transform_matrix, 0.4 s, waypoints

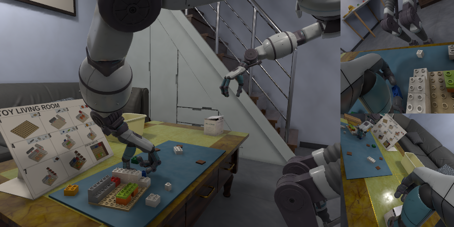R 543 -458 276, 0 0 -100, 70 71 0, 50, tips 22 23 153, 30 93 155, 6 93 154. L 616 289 21, 0 0 -100, 66 75 0, 17, tips 24 -32 133, 26 -83 135, 9 -54 93. Camera 105 865 369, 55 -82 -16, -83 -56 1
right matrix: -0.711 0.703 0.003 0.543 0.703 0.711 0.001 -0.458 -0.002 0.003 -1.000 0.276; gripper: 0.050; thumb: 0.022 0.023 0.153; index: 0.030 0.093 0.155; middle: 0.006 0.093 0.154
left matrix: -0.747 0.665 0.002 0.616 0.665 0.747 0.000 0.289 -0.002 0.001 -1.000 0.021; gripper: 0.017; thumb: 0.024 -0.032 0.133; index: 0.026 -0.083 0.135; middle: 0.009 -0.054 0.093

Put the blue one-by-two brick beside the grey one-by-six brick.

right matrix: -0.711 0.703 0.004 0.543 0.703 0.711 0.001 -0.458 -0.001 0.003 -1.000 0.276
left matrix: -0.747 0.665 0.003 0.616 0.665 0.747 0.000 0.289 -0.002 0.002 -1.000 0.021; gripper: 0.010; thumb: 0.024 -0.037 0.133; index: 0.026 -0.079 0.135
